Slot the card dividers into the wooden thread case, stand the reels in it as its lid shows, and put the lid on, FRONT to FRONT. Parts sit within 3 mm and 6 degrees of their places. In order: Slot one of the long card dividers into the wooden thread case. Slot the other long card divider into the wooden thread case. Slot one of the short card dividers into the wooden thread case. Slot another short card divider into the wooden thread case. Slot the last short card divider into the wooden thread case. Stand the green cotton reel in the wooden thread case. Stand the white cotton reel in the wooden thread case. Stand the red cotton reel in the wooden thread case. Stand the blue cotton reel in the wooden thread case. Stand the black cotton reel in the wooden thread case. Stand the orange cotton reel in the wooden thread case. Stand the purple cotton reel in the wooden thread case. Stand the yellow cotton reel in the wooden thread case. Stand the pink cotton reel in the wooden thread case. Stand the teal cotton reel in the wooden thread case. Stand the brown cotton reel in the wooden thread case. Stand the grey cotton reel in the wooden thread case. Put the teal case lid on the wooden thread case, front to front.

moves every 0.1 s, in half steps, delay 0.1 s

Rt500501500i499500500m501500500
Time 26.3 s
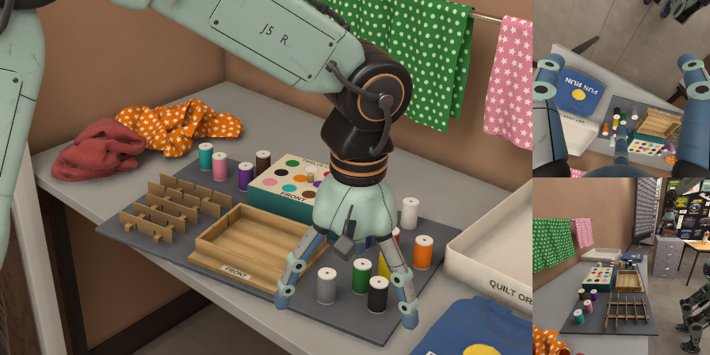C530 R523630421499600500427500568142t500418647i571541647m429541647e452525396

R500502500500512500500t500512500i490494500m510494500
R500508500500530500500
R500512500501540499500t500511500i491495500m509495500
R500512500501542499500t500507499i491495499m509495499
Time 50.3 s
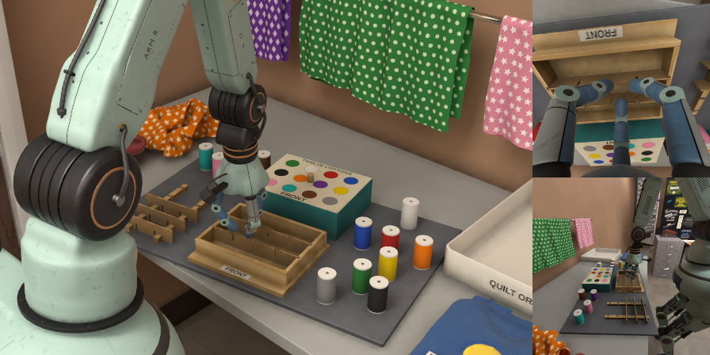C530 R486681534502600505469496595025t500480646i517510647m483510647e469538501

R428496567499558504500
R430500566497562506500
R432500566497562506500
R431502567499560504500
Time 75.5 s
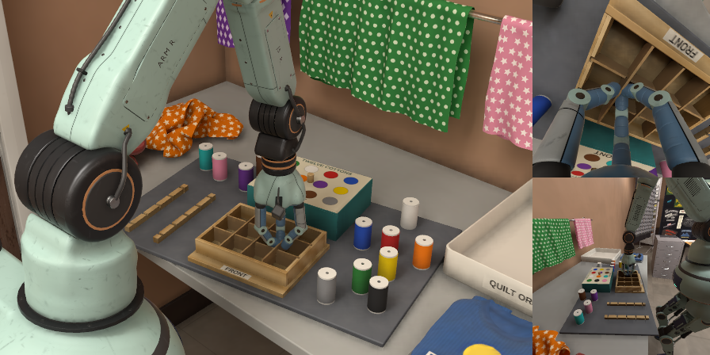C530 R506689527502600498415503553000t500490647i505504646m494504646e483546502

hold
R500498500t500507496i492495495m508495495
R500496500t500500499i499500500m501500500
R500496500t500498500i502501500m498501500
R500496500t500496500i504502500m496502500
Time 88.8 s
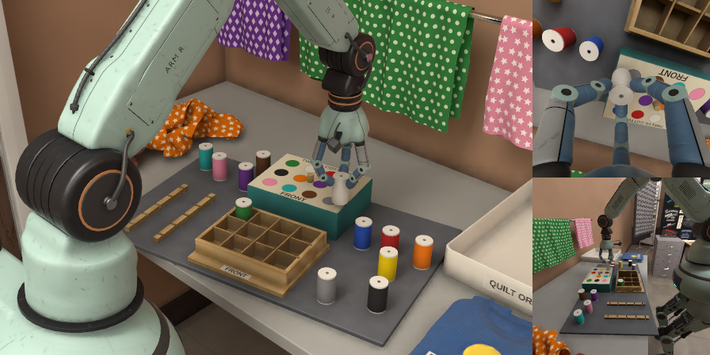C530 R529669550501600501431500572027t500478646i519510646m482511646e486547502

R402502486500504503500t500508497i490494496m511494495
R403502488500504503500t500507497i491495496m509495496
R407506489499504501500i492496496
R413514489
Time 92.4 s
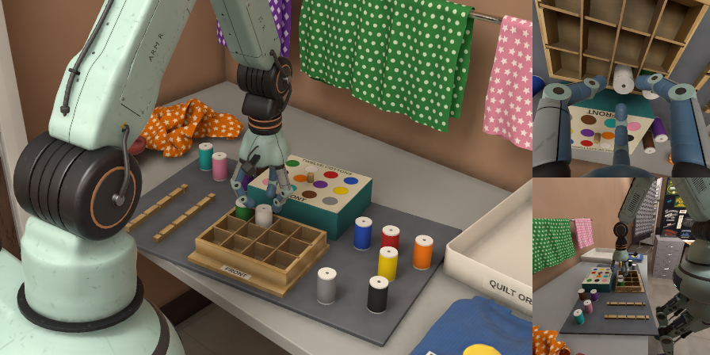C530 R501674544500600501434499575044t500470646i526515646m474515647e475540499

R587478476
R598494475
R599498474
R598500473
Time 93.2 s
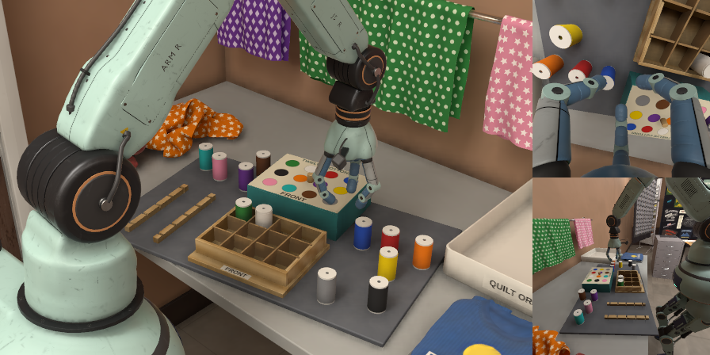C530 R541670534499600500434500575045t500470646i526515646m474515647e493548495

R581528479
R553534486
R526534492
R508522497
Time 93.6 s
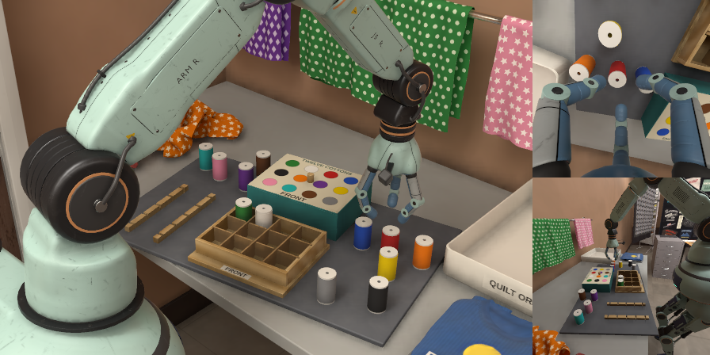C530 R556676530499600500434500575045t500470646i526515646m474515647e502556495

hold
R500500500
hold
R500502500
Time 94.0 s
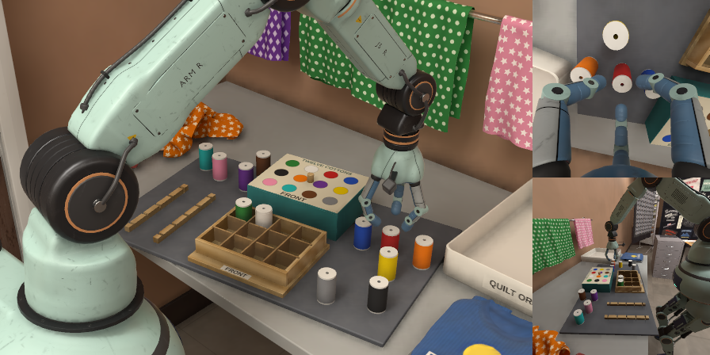C530 R556678530500600500434500575045t500470646i526515646m474515647e502557495

R499514504
R499526507
R499532504
R499530501
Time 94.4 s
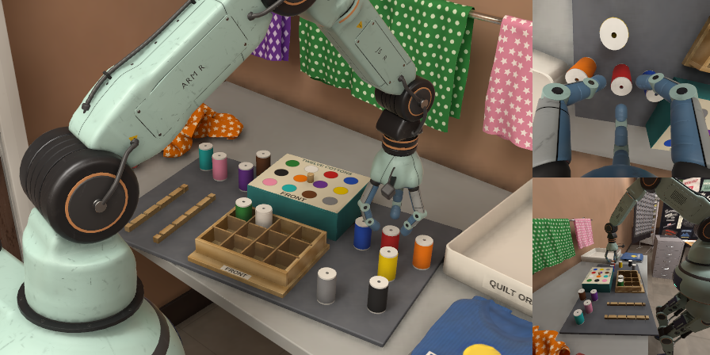C530 R556682531500600500434500575045t500470646i526515646m474515647e503559497

R500522500t500503500i496498499m505497499
R500514500t500504500i496498500m504498500
R500506500m504498500
R500504500t500504501i497499501m503498501
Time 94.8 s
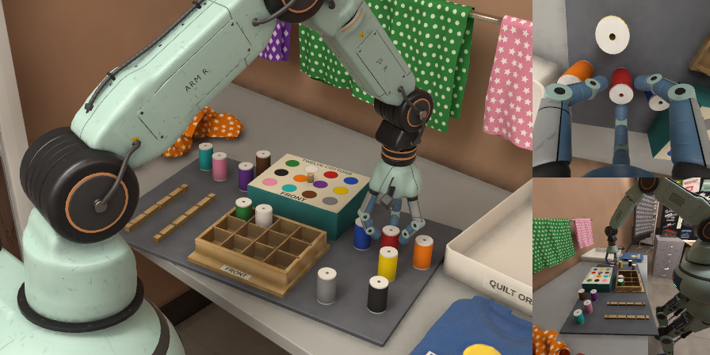C530 R556686531500600500434500575037t500473646i523513646m477513646e505561497

Rt500504500i497498500m504498500
Rt500504500i496498500m504497500
Rt500505500i496498500m505497500
Rt500505500i496498500
R500496500t500502499i497498499m504498498
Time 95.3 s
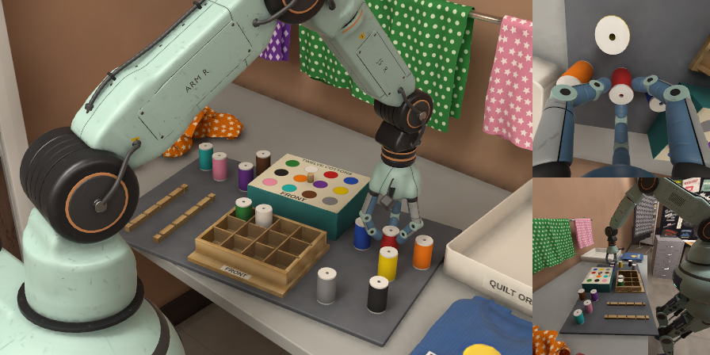C530 R556686531500600500434500575029t500478647i520512647m481511647e505561497

R500482500t500506497i492495496m509495495
R497462500t500510495i487492493m514492492
R494436500i486493493
R485422502
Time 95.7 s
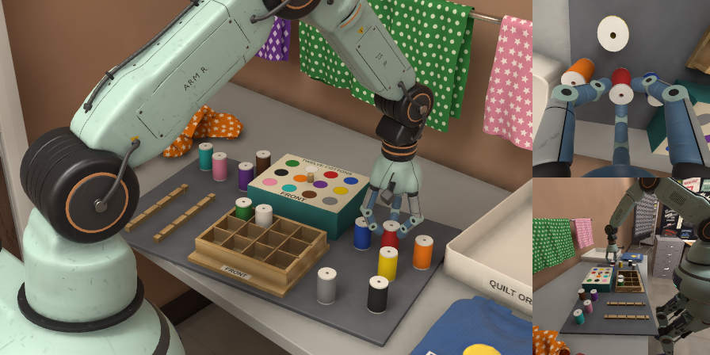C530 R556680531500600500434500575027t500478646i519511646m482510646e502556496

R465422506i487493494m512493494
R442434510
R424458515500500500500
R412484517
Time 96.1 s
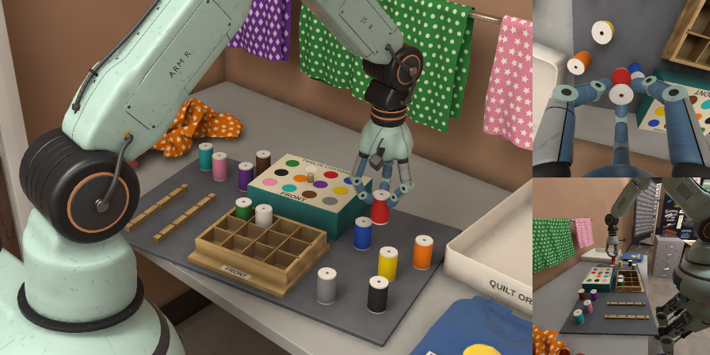C530 R547665532500600500434500575027t500478646i519511646m482510646e491545493

R404496516
R404500516
R404506516
R406512517
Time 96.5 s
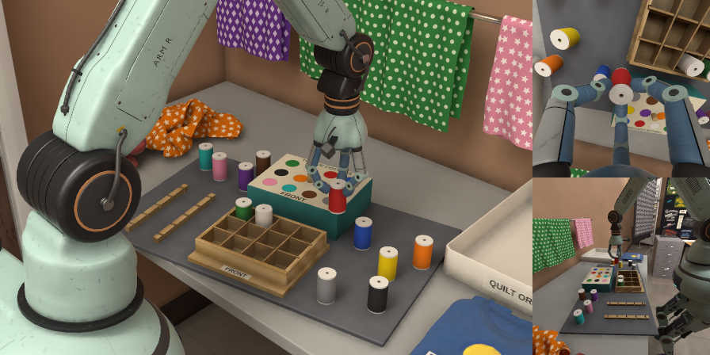C530 R526664536501600500434501575027t500478646i519511646m482510646e481539493

R416526515
R430538512
R455542508
R480538504
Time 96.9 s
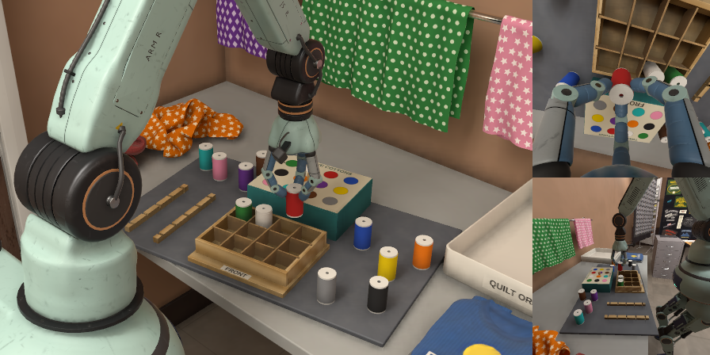C530 R509670539501600500434501575027t500478646i519511646m482510646e477539497

R494524500
hold
hold
hold
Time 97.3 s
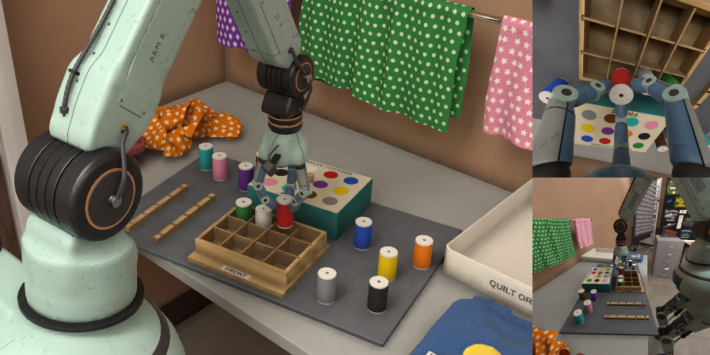C530 R508674539500600500434500575027t500478646i519511646m482510646e478540498

R501508501
R501518501
R500526503
R500528503
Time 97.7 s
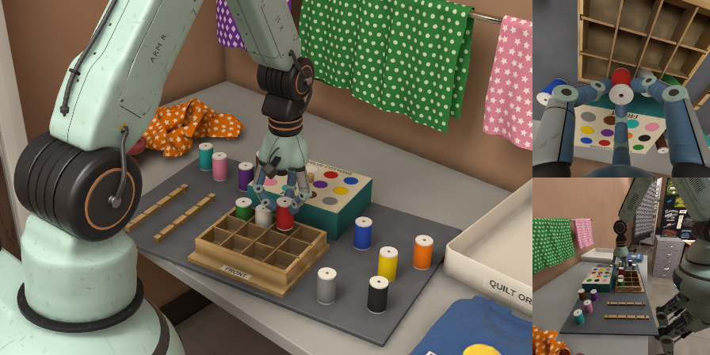C530 R508677539500600500434500575027t500478646i519511646m482510646e479542500

R500530500
R501524499
R500518500
R500510500t500508497i490494495m509495496
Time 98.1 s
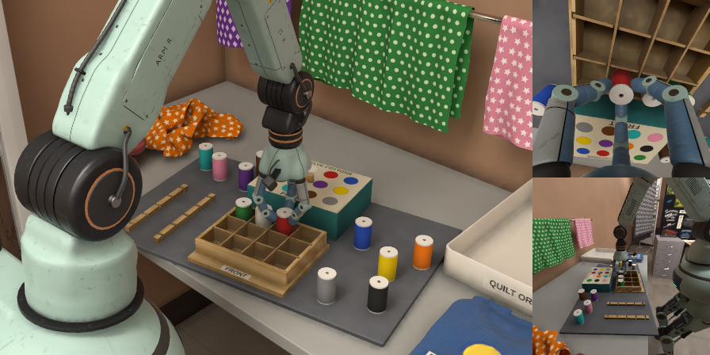C530 R508683539500600500434500575027t500478646i519511646m482510646e481546503

Rt500503499i497498499m503498499
Rt500499500i501501500m499501500
Rt500497500i503502500m497502500
Rt500495500i504502500m496502500
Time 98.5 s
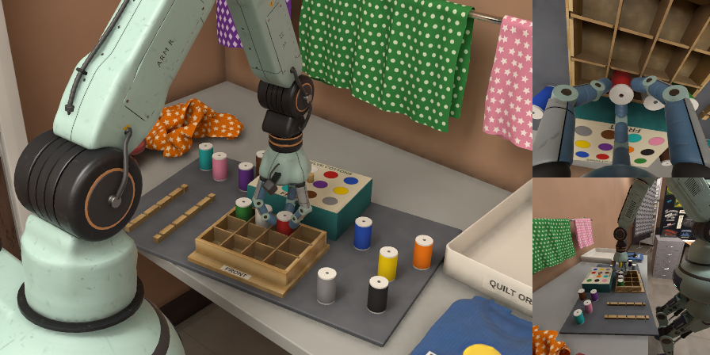C530 R508683539500600500434500575030t500477647i520512647m481511646e481546503

Rt500494500i505503500m495503500
Rt500496500i503502500
hold
hold
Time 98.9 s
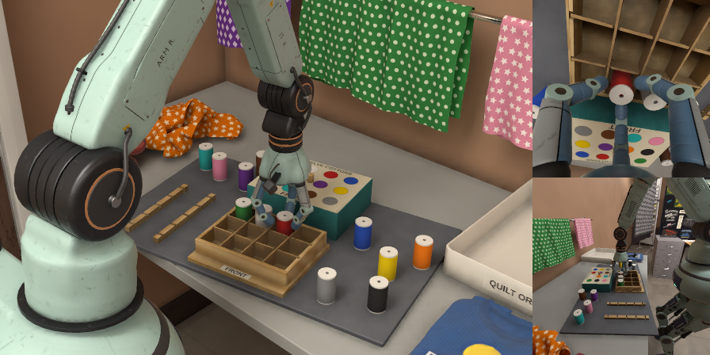C530 R508683539500600500434500575041t500472647i525514646m476514646e481546503

hold
R500482500
R503460500t500498500i501501500m498501500
R520444499
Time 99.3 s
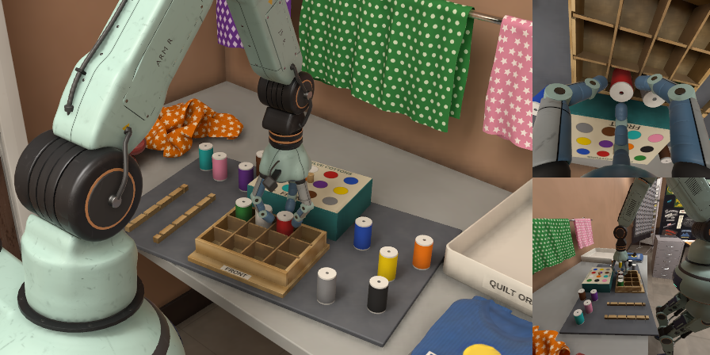C530 R508679539500600500434500575041t500471646i525514646m475514646e480543501

R544440499t500499500
R572454498i501500500
R588476499
R596494498
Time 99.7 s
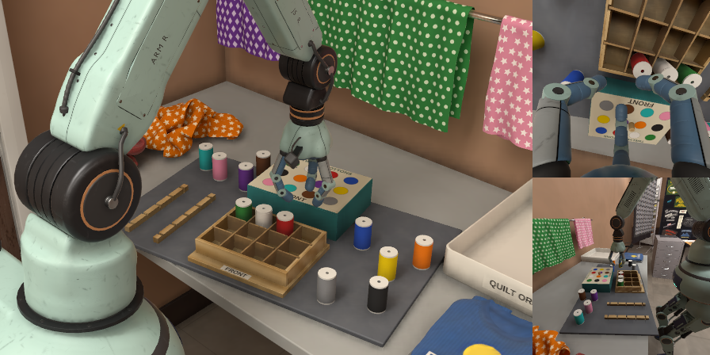C530 R522670539500600500434500575044t500470647i526515646m474515647e483542497

R595504497
R589518497
R576528499
R551536500
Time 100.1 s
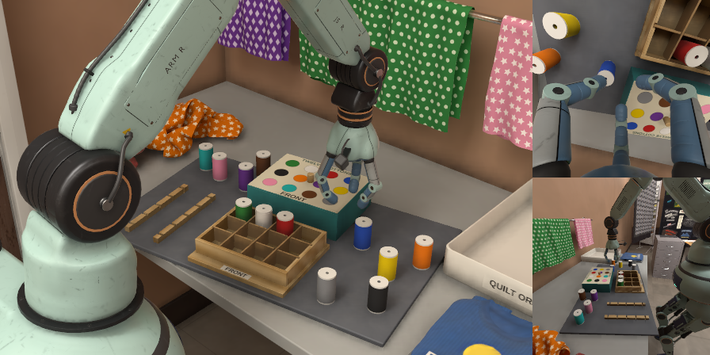C530 R541673538499600500434500575044t500470647i526515646m474515647e493550498

R527534500
R508520500
R500508500
hold
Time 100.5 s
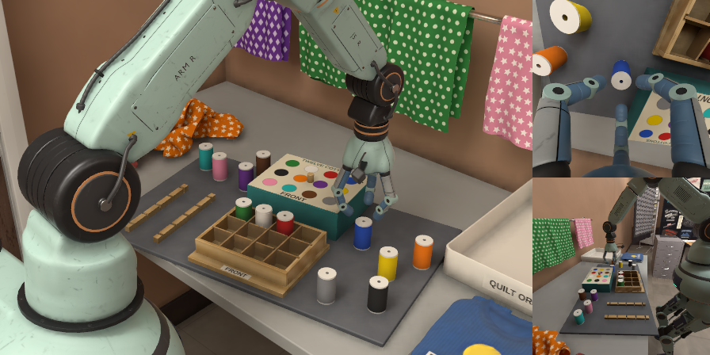C530 R545678538500600500434500575044t500470647i526515646m474515647e496554499

hold
R499512499
R498526496
R500532497500498500500
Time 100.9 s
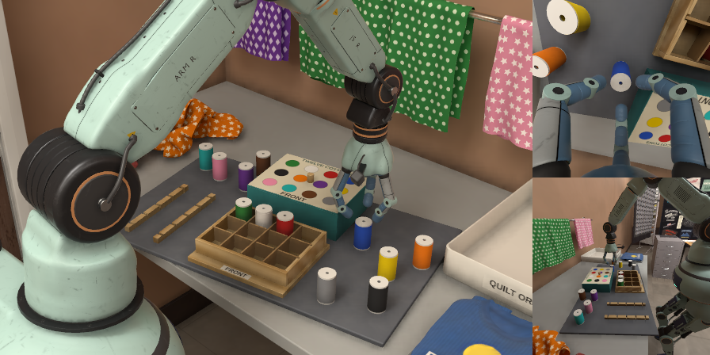C530 R544680538500600500434500575044t500470647i526515646m474515647e497555500

R501530499
R500522500t500504499i495497499m505497499
R500512500t500505500i496498500m504498500
R500508500i496498500m504498500
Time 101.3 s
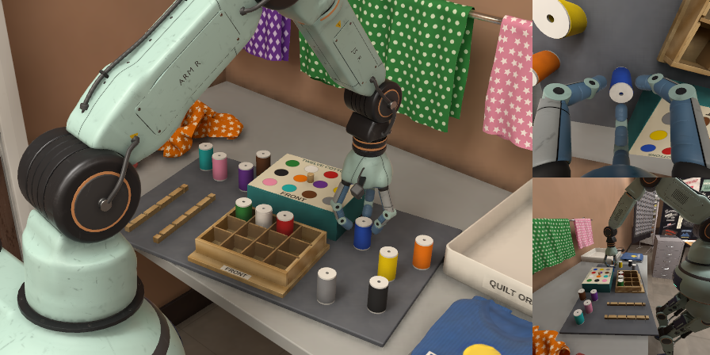C530 R545685538500600500433500574038t500473646i523513646m476514646e499558501

Rt500504501i497498501m503498501
R500502500t500504500i496498500m504498500
Rt500505500i496498500m504497500
Rt500505500i495497500m505497500
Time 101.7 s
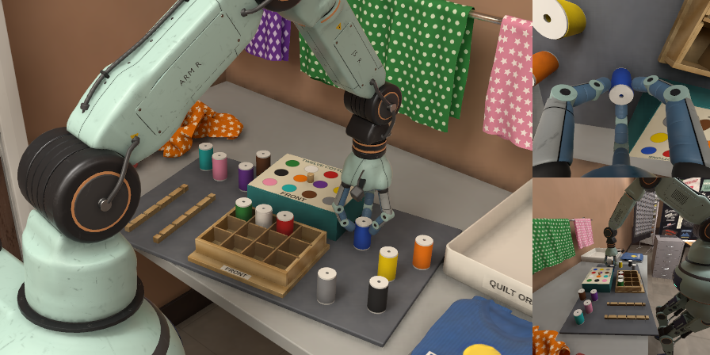C530 R545686538500600500433500574030t500477647i520512647m480512647e499559502

Rt500502499i498499499m502499499
R500496500t500505497i493495496m507496496
R499480499t500509495i488493493m512493493
R496460499t500511495i486492493m514492493
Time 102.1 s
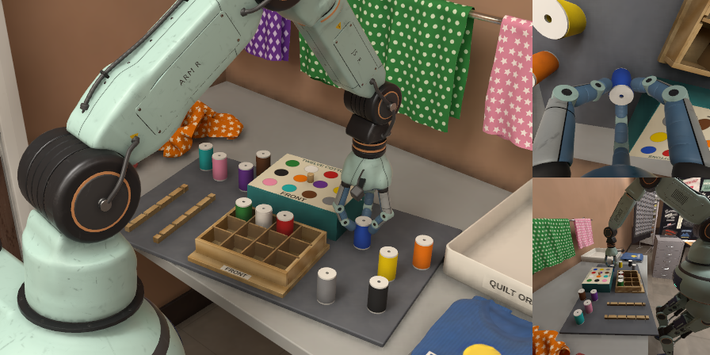C530 R545684538500600500433500574027t500479646i519511646m481511646e498557501

R483438498
R467426495t500510496m513493494
R439440487
R417466484
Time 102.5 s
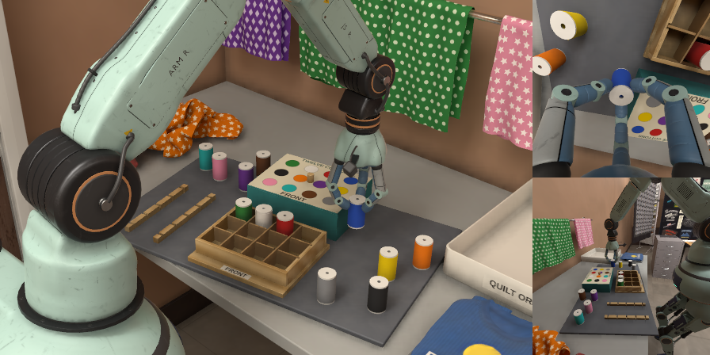C530 R537671536500600500433500574027t500479646i519511646m481511646e490547496

R409490485
R414508484
R436522488
R463528493
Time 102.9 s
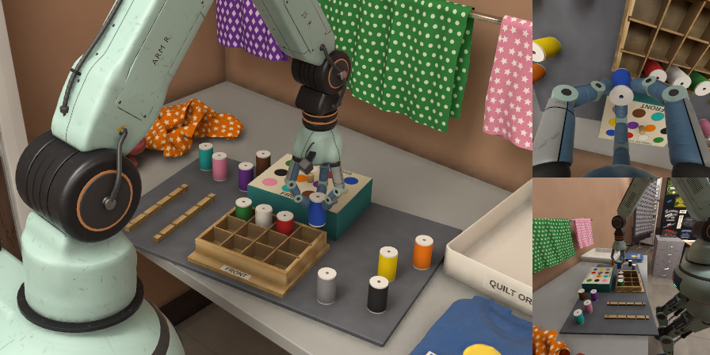C530 R519672533501600500433501574027t500479646i519511646m481511646e482540495

R486520498
hold
R500500500501502501500
hold
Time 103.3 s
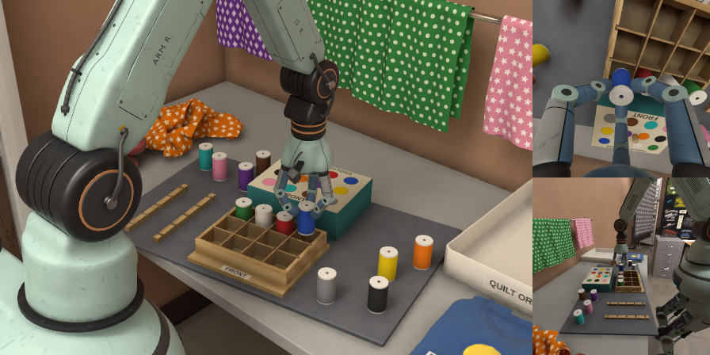C530 R517674533500600500434500575027t500479646i519511646m481511646e482541496

R500498500500500500500
hold
R501500501
R501502501
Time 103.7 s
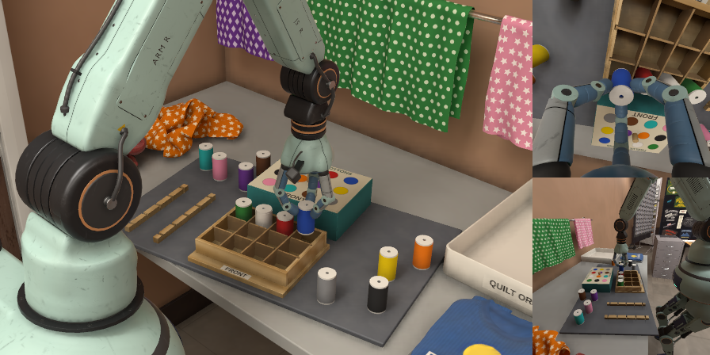C530 R517674533500600500434500575027t500479646i519511646m481511646e482541496

R500510500
R501518499
R501526499
R500530500
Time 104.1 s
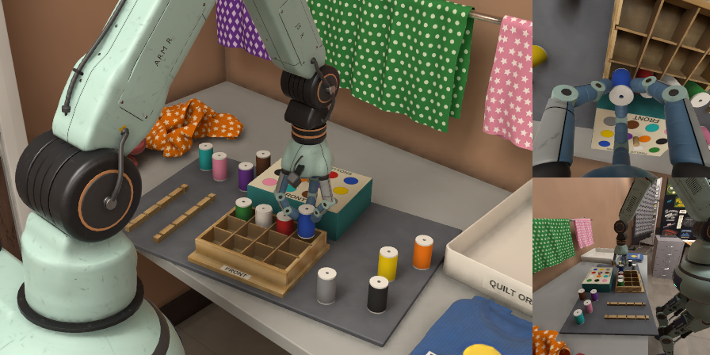C530 R518678533500600500434500575027t500479646i519511646m481511646e484543497

R500530500
R500526500
R500518500
R500510500t500507497i490494496m510495496
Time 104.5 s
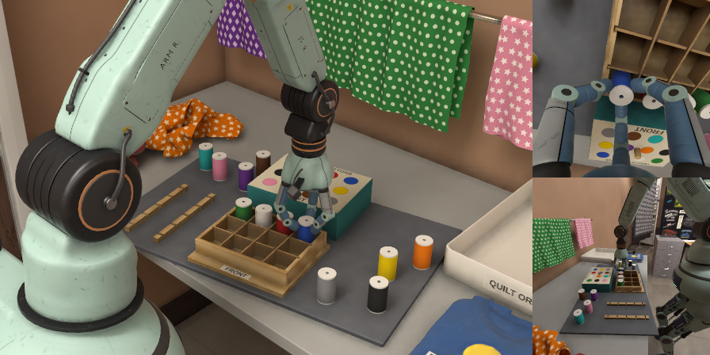C530 R518683533500600500434500575027t500479646i519511646m481511646e486546500

R500504500t500502499i497498499m503498499
Rt500499500i501501500m499501500
Rt500497500i503502500m497501500
Rt500495500i504502500m496502500
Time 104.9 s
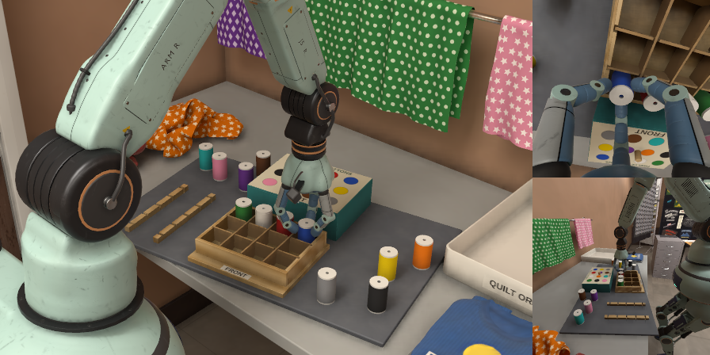C530 R518684533500600500434500575031t500477646i520512646m480512646e486547500

Rt500496500
Rt500497500i502501500
Rt500498500i502501500m498501500
hold
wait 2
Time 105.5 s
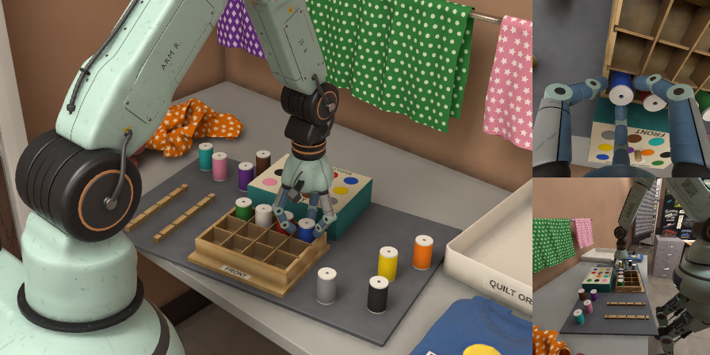C530 R518684533500600500434500575040t500472646i524514646m476514646e486546500

R500476500
R503454494500502500500t500498500i502501500m498501500
R521450471500512500500
R541460443500524500500
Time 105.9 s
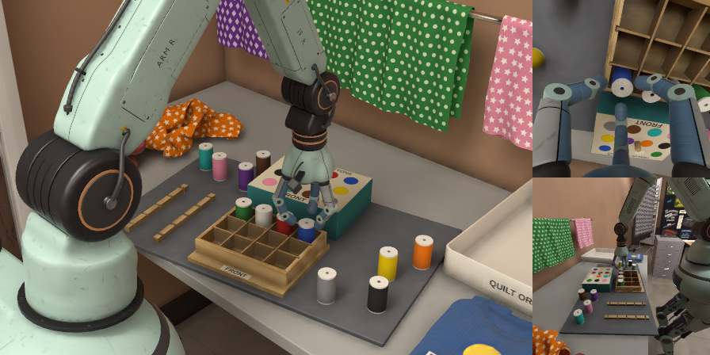C530 R519676530500600500436500577042t500471646i525514646m475514646e484542495

R556476424500540500500
R560490416500550500500
R562498411500556500500
R562502411500560500500
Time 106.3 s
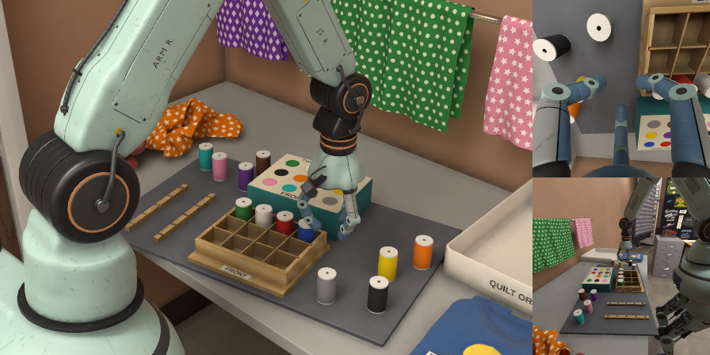C530 R532673513500600501467499594044t500470646i526515646m474515646e488540486

R561508415497556500500
R557512419497548500500
R542520438499534499500
R527524465500520500500
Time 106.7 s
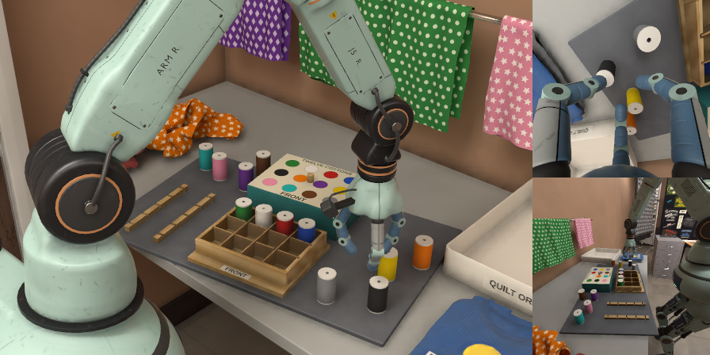C530 R544675496500600500502500600044t500470646i526515646m474515646e496542479

R512518484
R504506496499502499500
hold
hold
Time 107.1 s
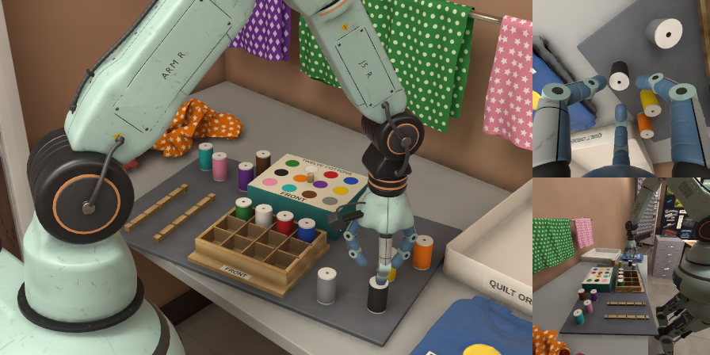C530 R545678494500600500506500600044t500470646i526515646m474515646e498544479

R500514497
R500528494
R500532494
R501528499
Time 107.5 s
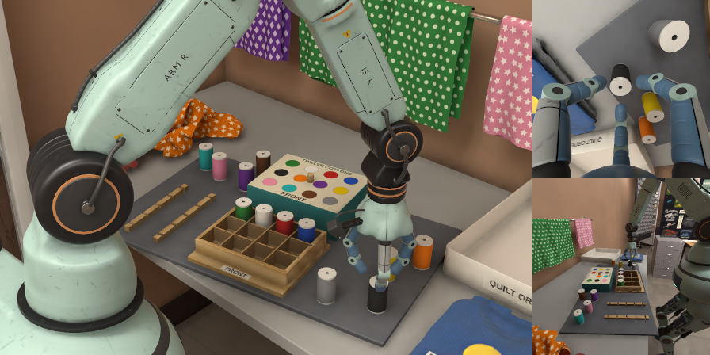C530 R545682493500600500506500600044t500470646i526515646m474515646e500546480

R500520500t500503500i495498499m504498499
R500514500i496498500m504498500
R500508500t500504500i496498500
R500504500t500504501i497498501m503498501
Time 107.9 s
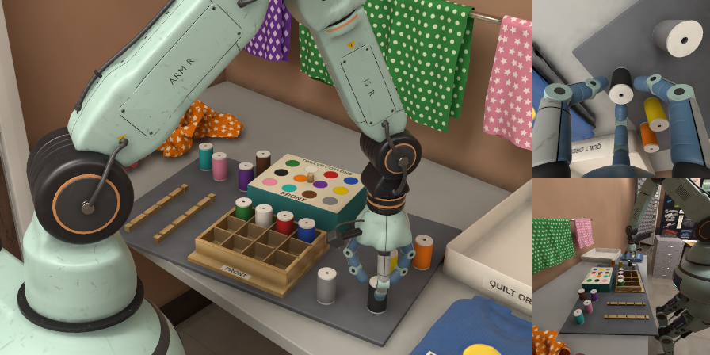C530 R545686493500600500506500600037t500473646i523513646m477513646e502548480

Ri496498500m503498500
Rt500504500i496498500m504498500
Rt500505500i495497500m504498500
Rt500506500m504498500
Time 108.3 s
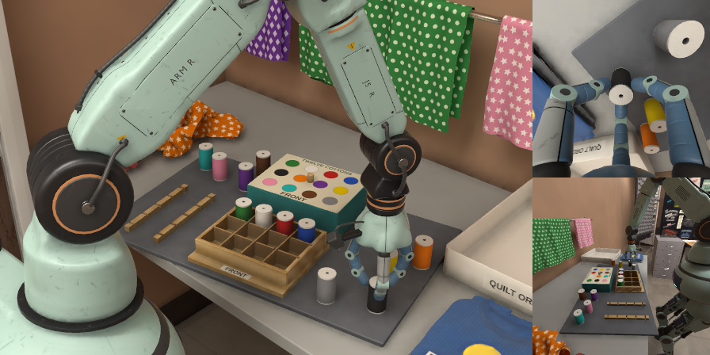C530 R545686493500600500506500600030t500477647i519511647m480512647e503548480

R500496500t500502499i497498499m503498499
R500478500t500506497i492495496m508495496
R497456503t500510495i486492493m513492493
R482434514500504500500t500511495i486492492m514492493
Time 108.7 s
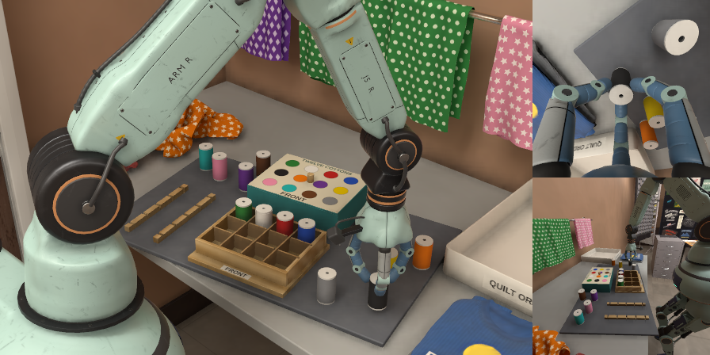C530 R545681493500600500506500600027t500478647i518510647m481511646e500545479

R463424526500510500500
R440442545500516500500i487493493
R424474558501522501500
R417492565501526501500
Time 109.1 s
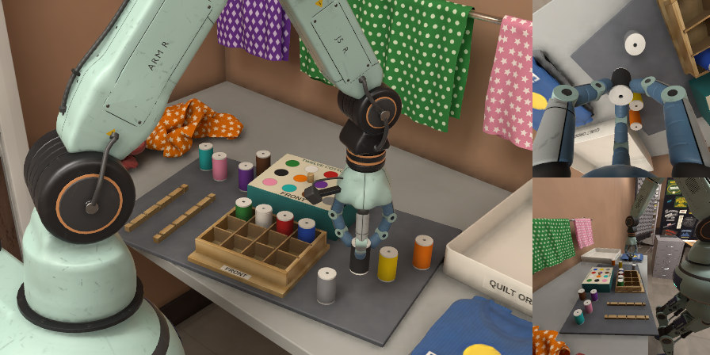C530 R533669502501600500517500598027t500479646i518510646m481511646e486536480

R415498566501528501500
R411500568501530501500
R413500567501532501500
R413500567501534501500
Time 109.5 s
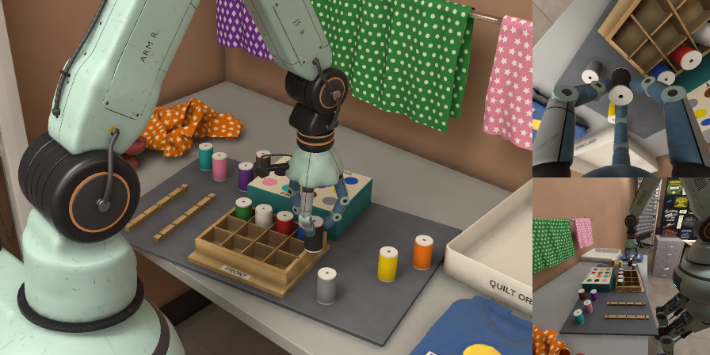C530 R515669516501600500539500592027t500479646i518510646m481511646e477533485

R411502568500532503500
R413502569500530503500
R413502567501528501500
R415506564503526503500
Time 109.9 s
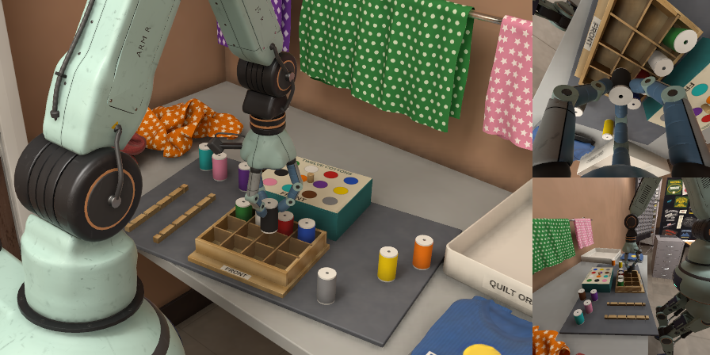C530 R496669531501600499559500581027t500479646i518510646m481511646e470533491

R421512560503522503500
R441522547501516501500
R462528530501508501500
R484520515501504501500
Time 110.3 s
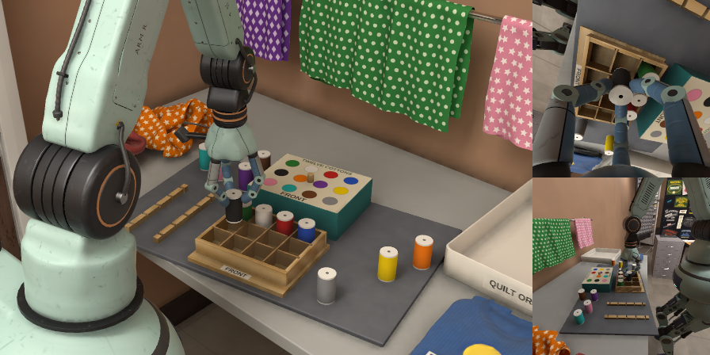C530 R483673541501600500568500573027t500479646i518510646m481511646e466536499

hold
R500500500
hold
R500502500
R500510500
